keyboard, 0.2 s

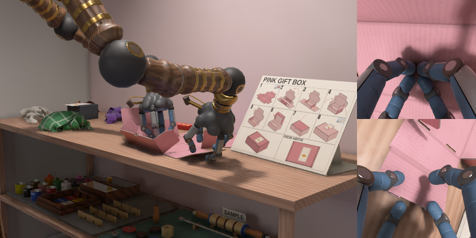R 88 331 1567, -23 81 54, 92 0 40, 60, tips 0 -40 179, 40 0 179, 0 40 178, -40 0 179. L -66 350 1805, 15 97 -20, -97 18 16, 12, tips 0 15 178, 16 0 179, 0 -16 179, -16 0 178. Base. Camera 373, 0 15 99, 100 0 0

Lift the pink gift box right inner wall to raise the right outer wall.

L> z16
